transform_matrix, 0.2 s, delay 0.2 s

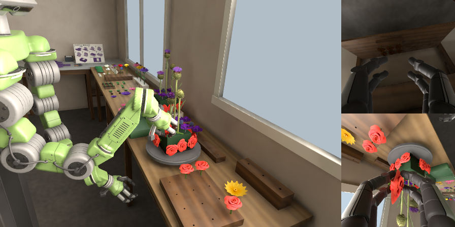R 598 -112 1100, 47 49 -73, -79 60 -12, 8, tips 19 -12 146, 18 12 146, -18 15 145, -18 -15 145. L 448 -14 709, 69 20 -70, -10 98 18, 44, tips 19 30 146, 18 -30 147, -18 -30 147, -18 30 146. Base. Camera 392 -894 1530, 24 88 -40, 97 -25 4
right matrix: -0.380 -0.794 0.474 0.598 -0.639 0.596 0.486 -0.112 -0.669 -0.118 -0.734 1.100; gripper: 0.008; thumb: 0.019 -0.012 0.146; index: 0.018 0.012 0.146; middle: -0.018 0.015 0.145; ring: -0.018 -0.015 0.145
left matrix: -0.720 -0.100 0.687 0.448 0.057 0.978 0.202 -0.014 -0.691 0.185 -0.698 0.709; gripper: 0.044; thumb: 0.019 0.030 0.146; index: 0.018 -0.030 0.147; middle: -0.018 -0.030 0.147; ring: -0.018 0.030 0.146
base: 0.000 0.000 0.000

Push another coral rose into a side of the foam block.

right matrix: 0.022 -0.928 0.373 0.569 -0.934 0.114 0.339 -0.062 -0.357 -0.355 -0.864 1.044; gripper: 0.000; thumb: 0.018 -0.005 0.143; index: 0.018 0.002 0.142; middle: -0.018 0.005 0.141; ring: -0.018 -0.008 0.143
left matrix: -0.720 -0.099 0.687 0.448 0.058 0.978 0.202 -0.014 -0.691 0.185 -0.699 0.709; thumb: 0.019 0.031 0.146; ring: -0.018 0.031 0.146
